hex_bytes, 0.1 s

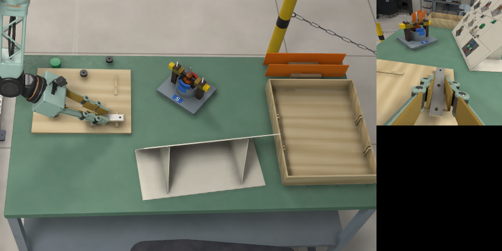R -124 1692 1137, 82 57 5, 6 0 -100, 25. Base. Camera 1740, 9 83 55, 99 -10 0

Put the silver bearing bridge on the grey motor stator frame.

8647FF7BA800800800EB4800800800
